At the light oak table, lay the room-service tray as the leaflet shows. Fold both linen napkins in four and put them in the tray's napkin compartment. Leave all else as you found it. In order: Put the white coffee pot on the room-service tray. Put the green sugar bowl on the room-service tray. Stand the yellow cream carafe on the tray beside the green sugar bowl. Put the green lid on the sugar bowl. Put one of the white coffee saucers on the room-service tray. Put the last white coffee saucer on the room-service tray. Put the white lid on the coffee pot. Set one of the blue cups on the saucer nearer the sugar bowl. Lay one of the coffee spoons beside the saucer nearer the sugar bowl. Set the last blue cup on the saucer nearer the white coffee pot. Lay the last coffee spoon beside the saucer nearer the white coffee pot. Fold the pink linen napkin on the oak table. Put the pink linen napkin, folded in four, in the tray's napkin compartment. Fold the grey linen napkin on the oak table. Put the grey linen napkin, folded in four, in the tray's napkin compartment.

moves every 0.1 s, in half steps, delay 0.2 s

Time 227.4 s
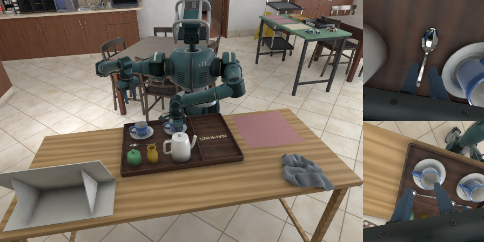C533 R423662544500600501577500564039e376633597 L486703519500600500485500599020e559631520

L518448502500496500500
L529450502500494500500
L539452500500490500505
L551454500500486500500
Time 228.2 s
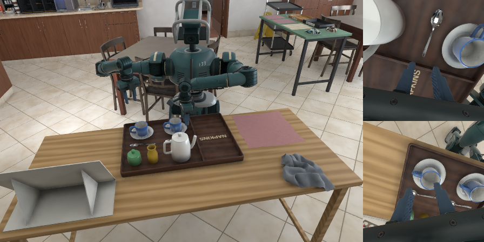C533 R423662544500600501577500564039e376633597 L499680519500600500475500597031e574619522

L597464502502474499504e593482536
L597470502501472497500e588484541
L591474502501474497500
L574482502500480500500
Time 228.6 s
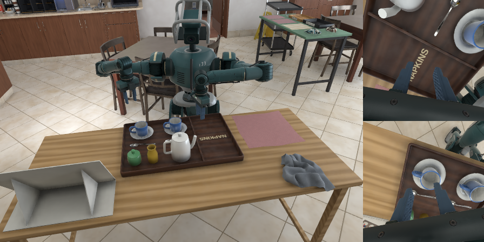C533 R423662544500600501577500564039e376633597 L519671520499600500458500591038e594615528

L552488502500486500500
L529494502
hold
hold
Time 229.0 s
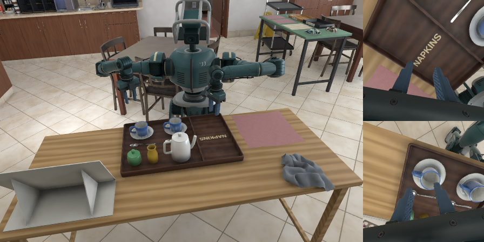C533 R423662544500600501577500564039e376633597 L535667520499600500444500583038e609615536

hold
L500500500500498500500
B499502501
B498505502
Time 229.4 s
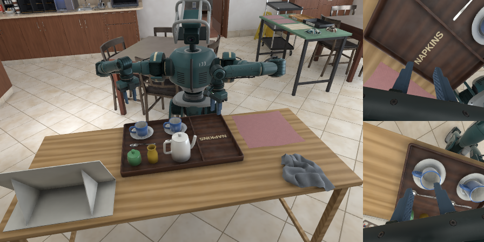C533 R423662544500600501577500564039e376633596 L536667520500600500443500582038e610615536

B498509503
B497512504
B495516506
B494519507
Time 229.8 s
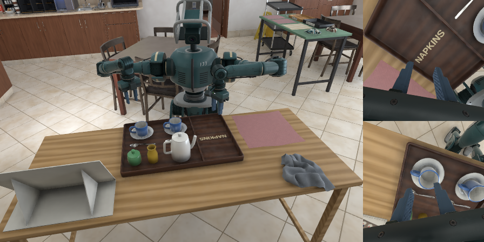C533 R425662544500600501576500565039e378633596 L539667521500600500442500582038e612615537

B493522509
B492525510
B491528510
B491530511
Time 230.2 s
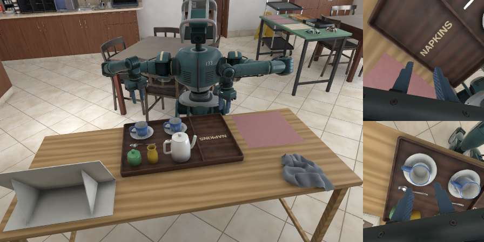C533 R435662544500600501575500566039e387633595 L549667523500600500441500580038e622615541

B490532512
B489534513
B488535514
B488537514
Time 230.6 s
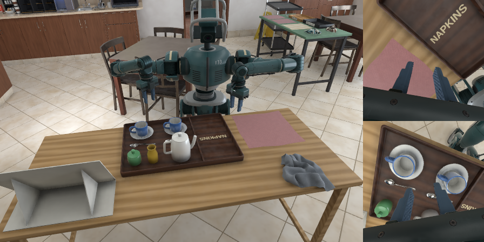C533 R450662544500600501573500569039e401633594 L565667527500600500438500578038e638615548

B488538514
B488538514
B488538515
B488539515
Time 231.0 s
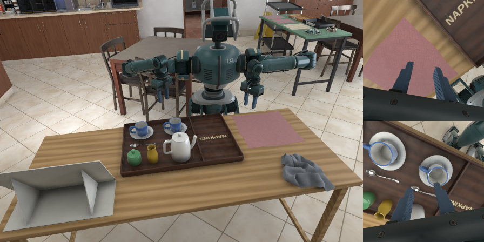C533 R470662545500600501570500572039e418633593 L585667533500600500435500576038e657615557

B488539515
B488538514
B488536514
B489535513
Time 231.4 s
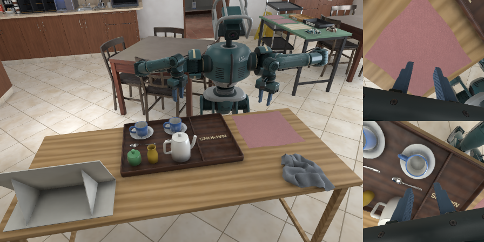C533 R490662547500600501566500575039e436633592 L606667540500600500431500573038e677615567

B490533513
B490531512
B490529511
B491527510
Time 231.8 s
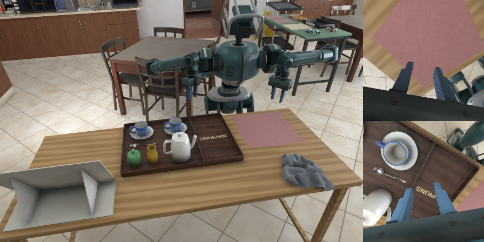C533 R509662549499600500563500577039e453633592 L625667548500600500428500570038e694615577

B493524509
B494521508
B495518507
B495515506
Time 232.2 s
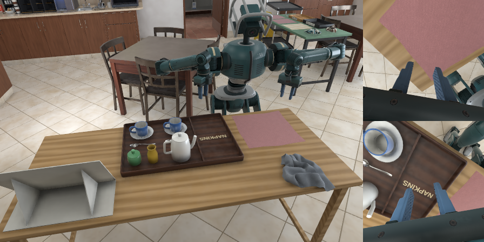C533 R523662552499600500561500579039e466633593 L639667554500600500426500568038e707615586

B496511504
B498507503
B499504501
L499502498
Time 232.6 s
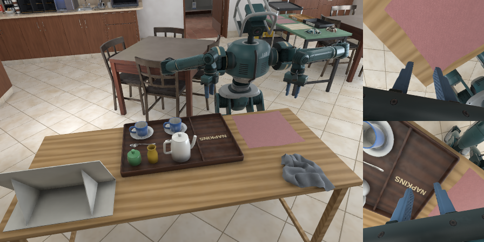C533 R531662554499600500560500580039e473633594 L647667558500600500425500566038e715615590

hold
hold
hold
hold
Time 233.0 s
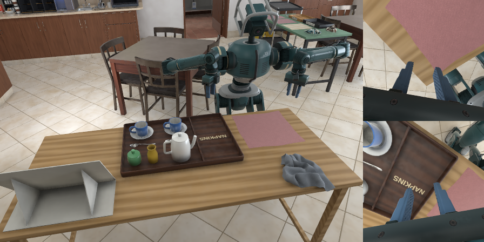C533 R532662554499600500559500580039e474633594 L648667558500600500425500566038e716615591

R520508507500492500503 L500508511500506500503
R542518514500480500500 L500518522500514500500
R563528519500472500500 L501526530500522500500
R574534521500466500500 L501532536500526500500
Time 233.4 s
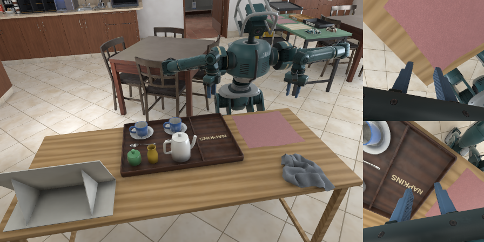C533 R535663555500600500556500583042e475633593 L648668559500600500427500569041e716615591

R579540523500464500500 L500536540500528500500
R578542526499464498500 L500538540500528500500
R572544526499466498500 L500538539502526499500
R565544525499468498503e541506450 L499540537503526501503
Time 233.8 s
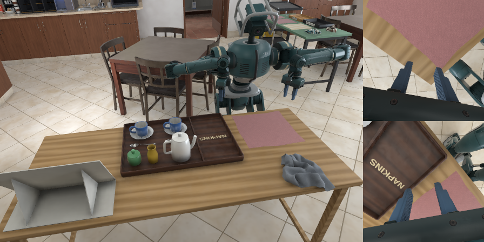C533 R551671560499600500533500594042e480634583 L648675567500600499442500581041e718619593

R556546524500472500500 L498540533501524502500e508514505
R547546523500476500500 L499540530500522500500e504512500
R536546523499478498500 L498540529500520500500
R529548521499480498500 L499542526500520500500
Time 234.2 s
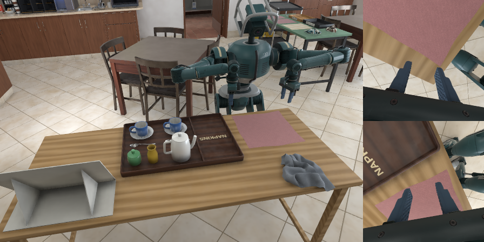C533 R564680565499600500511500599045e489635571 L648684575500600500458500591044e720623594

R525548521500482500500 L498540524500518500500
R522550519500484500500 L498540524500516500500
R520550518502486499500 L497540520500516500500
R516550520502488499500 L498540518500514500500
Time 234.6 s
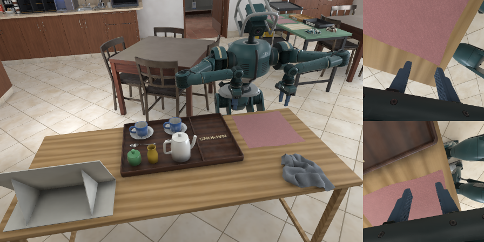C533 R570691570500600500496500600045e495640565 L648693580500600500472500596044e721627593

R513548517500490500500 L499538515500512500500
R509542514500492500500 L499534513500510500500
R504532511499494498500 L497526510500508500500
R501524508499496498500 L498518507500506500500
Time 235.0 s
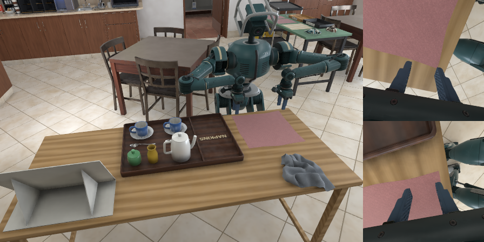C533 R574702574500600500487500599045e499647563 L647702584500600500481500598044e721632592

R500514504 L499510503
hold
hold
hold
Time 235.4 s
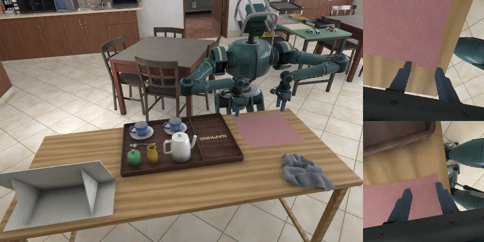C533 R574706576500600500485500599045e500650563 L647705585500600500485500599044e720635591

R499504498 L500504500
R499510498 L500510500
R500516500 L500516500501500502500
R502522499499500503500 L500522500
R502524499 L500524500e499508496
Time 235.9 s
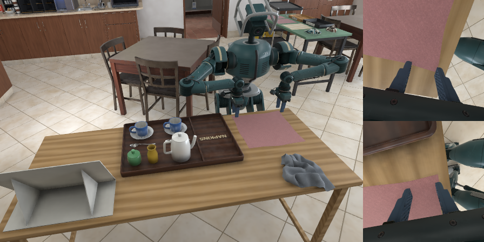C533 R574708575500600500485500599045e499651563 L647707585500600500485500599044e720636591

R500524500 L500522500
R500518500 L499516498
R500512500 L498510501
L500506500
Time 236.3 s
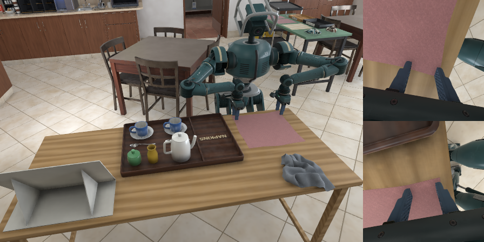C533 R574713575499600500485500599045e500653563 L647711585500600500485500599044e720638591

L500502500
hold
R502500499
hold
R500502500 L500502500
R500504500 L500504500
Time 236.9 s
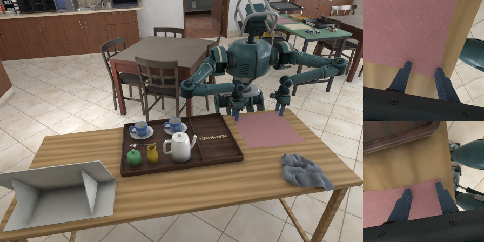C533 R574714575499600500485500599045e500654563 L647712585500600500485500599044e720639590

R500506500 L500506500
R500506500 L500506500
L500504500
R500504500500500500497 L500504500
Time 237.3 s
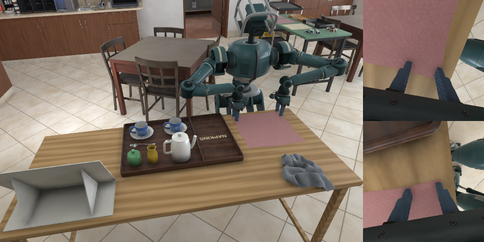C533 R574715575499600499485500599045e500655564 L647713585500600500485500599044e720639590

R500506500 L500504500
R500506500500500500497 L500506500500500500495
R499506498 L501506497
R500504496500502500496 L501506497502500499494
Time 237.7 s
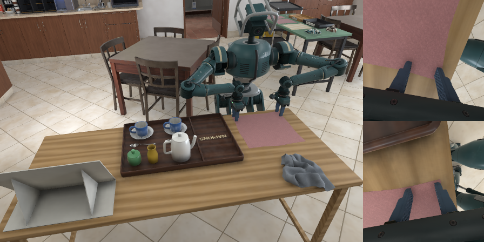C533 R574715575499600500485500599039e500655564 L647714585500600500485500599044e719640590

R500504494 L500504496
R500504494500500500495 L500504496503500501496
R502504493 L502504495
R502504493498500501496 L500504496500500500496
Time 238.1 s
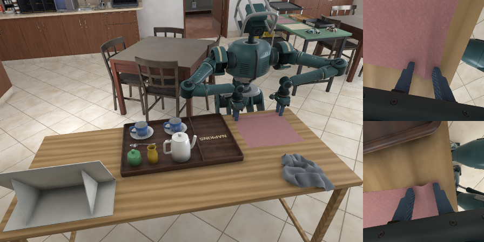C533 R574715575500600500485500599031e500655564 L647714584500600500485500599030e719640590

R501504491 L502506493
R500504494500500500495 L500504496502500499495
R500506494 L502504495
R500504494500500500496 L500504496501500502496
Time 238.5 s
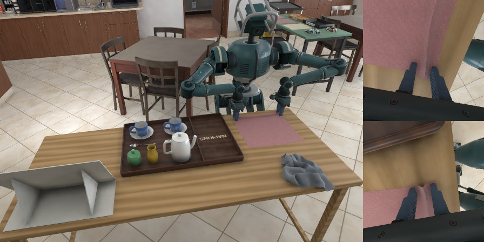C533 R575715574499600500485500599022e501655563 L647714583500600500485500599022e719640590

R499504492 L502504493
R500504494500500500495 L502504495500500500496
R502504493 L502506493
R502504493498500501497 L500504496502500499496
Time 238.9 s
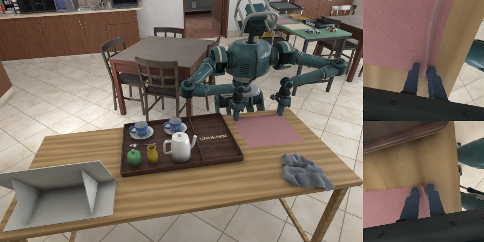C533 R575715573499600500485500599014e500654564 L647714582499600500485500599013e720639591

R500506494 L502504495
R500506494500500500497 L502506495500500500497
R499504492 L502504493
R501504491500502500495
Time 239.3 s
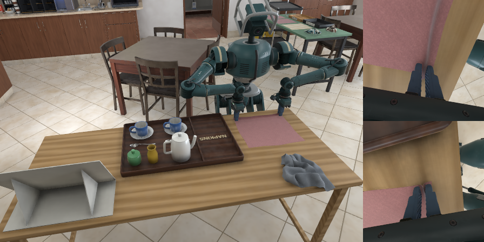C533 R575715572499600500485500599006e501654563 L647714581500600500485500599004e719639590

R502506493 L502506495
R500506496 L502506495
R500504496 L502504495
hold
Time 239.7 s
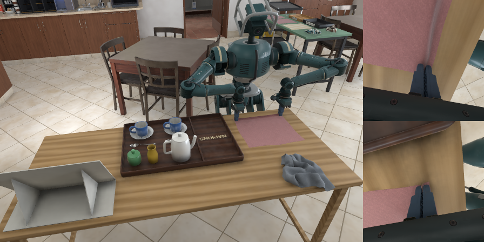C533 R575715571499600500485500599002e501654563 L647714581500600500485500599002e719639590

R499506498 L501506497
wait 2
R499498498 L501496497
R500488496500498500500 L500488496
R500474494 L502476493500498500500
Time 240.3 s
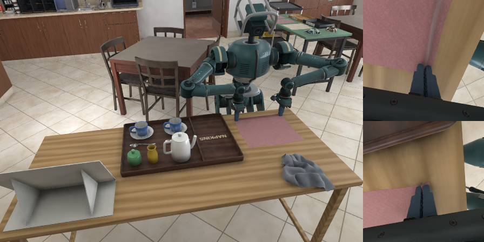C533 R575715570500600500485500599002e501654563 L648714580500600500485500599002e719639590

R501466491 L501468491
R502464489502500499500 L502464489502500499500
R501464487 L503464486504500499500
R503464484504500500500 L504464483504500499500
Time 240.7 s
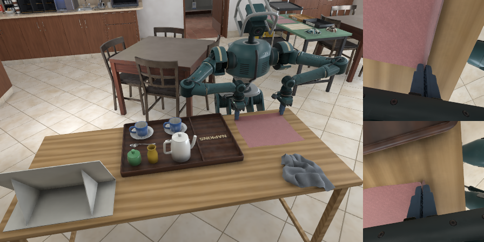C533 R575710569500600500485500599002e500652563 L648709579500600500484500599002e720637591

R502464482504500500500 L502464482504500500500
R503468480507500502500 L503466480505500502500
R504470477507500502500 L504470477507500502500
R503472475507500502500 L505474473509500501500
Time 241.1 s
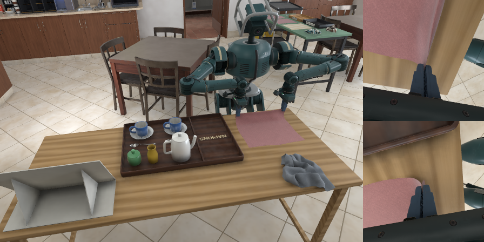C533 R576702566500600503485497599002e500648562 L648701575500600503484497599002e720633591

R505474473509500501500 L504476471509500501500
R504476471511500502500 L504478471509500501500
R505478468511500502500 L505480468511500500500
R506486466511500502500 L506486466513500501500e489492487
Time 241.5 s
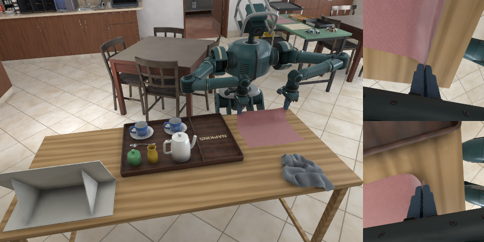C533 R577696560499600508485491598002e502645560 L649695570499600509484491598002e720630591

R504492464513500501500 L505492464513500501500e485494484
R505496464513500501500 L505496464511500502500
R505498464511500502500 L505498464511500502500
R505500464511500502500 L505500464513500501500
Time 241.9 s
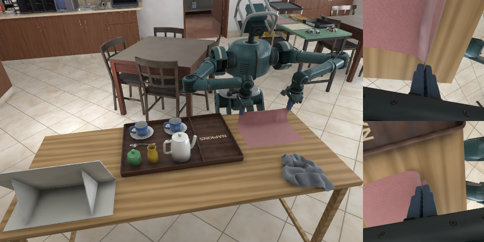C533 R578693553497598518485482597002e505644558 L650691563497598518485482597002e717629588

R505500464513500501500 L505500464513500501500
R505502464513500501500 L505502464511500502500
R506502466511500502500 L506502466511500502500
R505506468511500502500 L504506466511500502500
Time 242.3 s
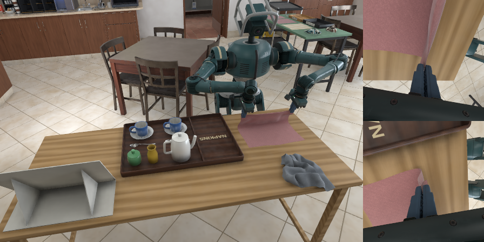C533 R579692545496596527485472595002e510644555 L651691555496596528485472595002e713630584

R504512466513500501500 L504512466511500502500
R504518466513500501500e533494485 L504518466511500502500
R505522468511498502500e533484485 L507522467511500500500
R506522470509500501500 L506524470511500500500
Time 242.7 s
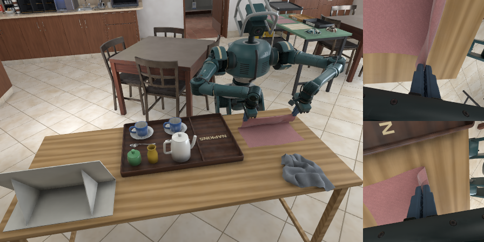C533 R580694537495593537486463592002e516645553 L653692547494593536485463592002e709632580

R506522470509500501500 L504524471509500501500
R504524471509500501500 L504524471509500501500
R505526473507500502500 L505524473507500502500
R503526475505500502500 L503524475506500500500
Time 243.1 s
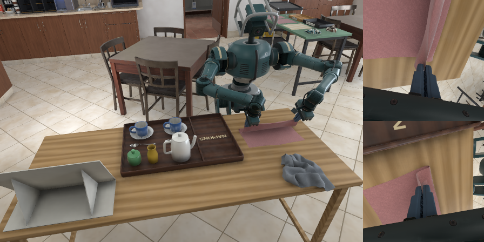C533 R581698531494590544486455588002e523644550 L654697540493590544486456588002e703636575

R503524480504500500500 L505524479504500500500
R503520484504500500500 L503520484503500501500
R502514489 L502514489
hold
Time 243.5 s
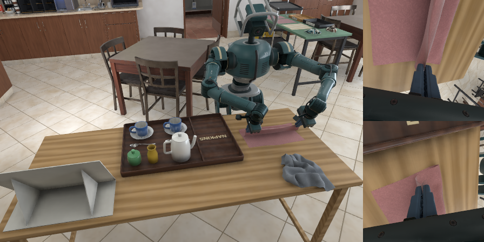C533 R582704525493587548487451586002e530647549 L655702535493587549486451586002e697640571

L499502498
R500500500
L500500500502500499500
hold
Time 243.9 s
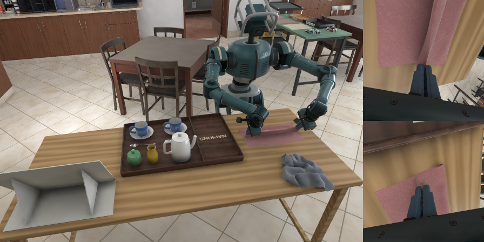C533 R582705524493587549487450586002e532648548 L655704534492587549486450586002e695642571

hold
hold
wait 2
R501504497 L499502498498500501500
R502506495 L500506496
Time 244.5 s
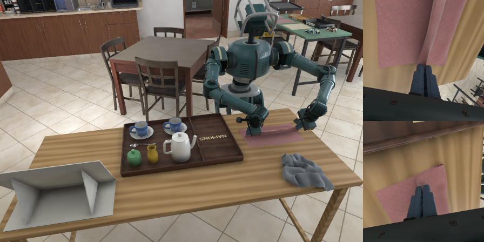C533 R582705524493587549487450586002e532648548 L655704534493586550486450585002e695642570

R501510491497500499500 L502510493496502500500
R500514489496500500500 L501514491
R501514487496500500500 L501514491496500500500
R504514488496500500500 L501514491494500500500
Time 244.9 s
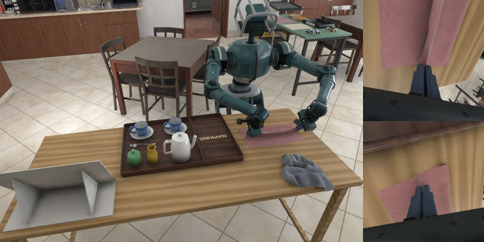C533 R582707522493587548486452586002e533648548 L655706532493587548487452587002e694642570

R502514489496500500500 L502514493494500500500
R502514489496500500500 L502514493496500500500
R503510490 L502510493
R502506493498500501500 L500506496497500499500
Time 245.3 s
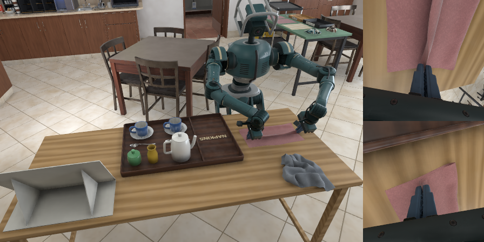C533 R583710520493589545486454588002e535649548 L655709531493589545487455588002e694643570

hold
R500502500
hold
hold
